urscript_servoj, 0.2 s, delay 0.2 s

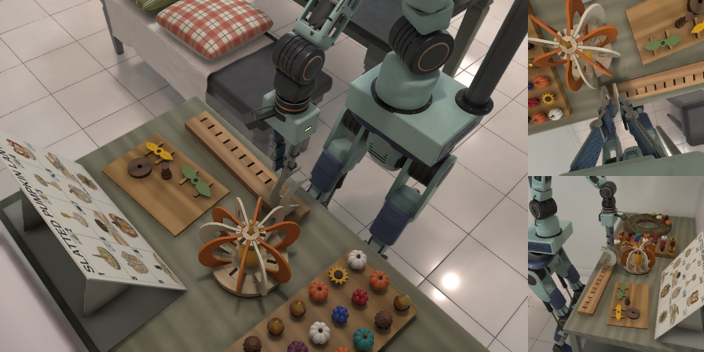R joints 23 11 20 125 -5 44 2, 401 -32 172, 1 0 -100, -4 -100 0, 16. Torso joints 407. Base. Camera 888 368 939, -45 -42 -79, -73 68 6
servoj([0.4060, 0.2002, 0.3456, 2.1796, -0.0903, 0.7675, 0.0357])
rq_move(225)
set_torso([0.407])
set_base([0.000, 0.000, 0.0000])

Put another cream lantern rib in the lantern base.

servoj([0.4033, 0.2092, 0.3430, 2.1815, -0.0947, 0.7588, 0.0416])
set_base([0.000, 0.000, -0.0001])
